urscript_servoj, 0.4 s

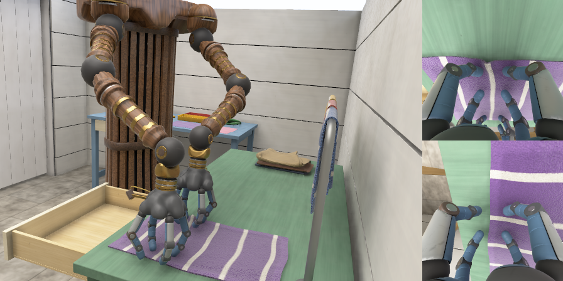R joints 29 70 -109 45 77 -60 -55, 853 -365 825, 10 -14 -99, 17 98 -12, 73, tips 0 -47 179, 46 -1 178, 0 46 178, -45 0 178. L joints -2 64 -99 55 70 -59 -36, 720 -176 825, 10 -14 -99, 17 98 -12, 67, tips 0 44 178, 42 0 177, 0 -43 177, -43 0 177. Torso joints 492. Base. Camera 1603 -758 1343, -79 58 -22, 58 81 7
servoj([0.5086, 1.2157, -1.9040, 0.7843, 1.3443, -1.0450, -0.9652]) # right
rq_move(160) # right
set_thumb([0.000, -0.047, 0.179]) # right
set_index([0.046, -0.001, 0.178]) # right
set_middle([0.000, 0.046, 0.178]) # right
set_ring([-0.045, 0.000, 0.178]) # right
servoj([-0.0367, 1.1167, -1.7208, 0.9655, 1.2304, -1.0292, -0.6324]) # left
rq_move(168) # left
set_thumb([0.000, 0.044, 0.178]) # left
set_index([0.042, 0.000, 0.177]) # left
set_middle([0.000, -0.043, 0.177]) # left
set_ring([-0.043, 0.000, 0.177]) # left
set_torso([0.492])
set_base([0.000, 0.000, 0.0000])

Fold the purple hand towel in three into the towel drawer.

servoj([0.5098, 1.2148, -1.9059, 0.7908, 1.3396, -1.0442, -0.9585]) # right
rq_move(165) # right
set_thumb([0.000, -0.045, 0.179]) # right
set_index([0.044, 0.000, 0.178]) # right
set_middle([0.000, 0.044, 0.178]) # right
set_ring([-0.042, 0.000, 0.178]) # right
servoj([-0.0294, 1.1153, -1.7232, 0.9763, 1.2262, -1.0290, -0.6271]) # left
rq_move(177) # left
set_thumb([0.000, 0.041, 0.178]) # left
set_index([0.039, 0.000, 0.177]) # left
set_middle([0.000, -0.039, 0.177]) # left
set_ring([-0.039, 0.000, 0.177]) # left
